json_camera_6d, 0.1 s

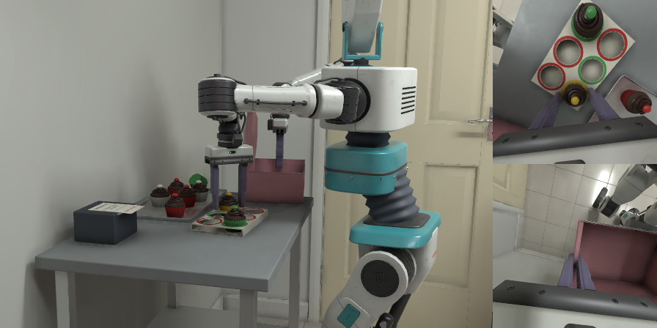R 118 1 2019, -2 98 17, -12 17 -98, 9. L -51 113 1613, -2 99 17, -90 6 -43, 68. Base. Camera 418, 1 -99 -17
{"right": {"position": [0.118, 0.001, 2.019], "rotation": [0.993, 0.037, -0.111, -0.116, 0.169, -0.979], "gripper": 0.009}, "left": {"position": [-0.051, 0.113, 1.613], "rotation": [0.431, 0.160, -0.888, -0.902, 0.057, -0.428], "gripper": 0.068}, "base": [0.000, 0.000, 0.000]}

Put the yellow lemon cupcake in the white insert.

{"right": {"position": [0.117, 0.000, 2.019], "rotation": [0.993, 0.037, -0.112, -0.116, 0.170, -0.979], "gripper": 0.006}, "left": {"position": [-0.051, 0.103, 1.611], "rotation": [0.431, 0.160, -0.888, -0.902, 0.057, -0.428], "gripper": 0.068}, "base": [0.000, 0.000, 0.000]}
